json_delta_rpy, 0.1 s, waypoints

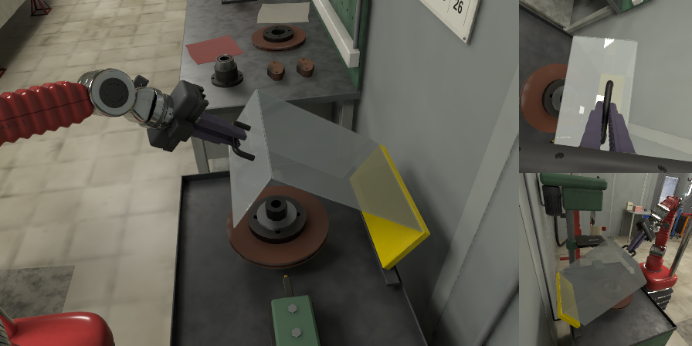R 529 301 1216, 72 28 -64, 66 0 75, 11. Camera 547 -382 1724, 2 74 -67, 99 -9 -7

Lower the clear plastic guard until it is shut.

{"arm": {"position": {"x": -40.7, "y": -6.2, "z": -50.0}, "rotation": {"roll": -0.7, "pitch": 4.8, "yaw": -0.8}, "grip": 0.00}}
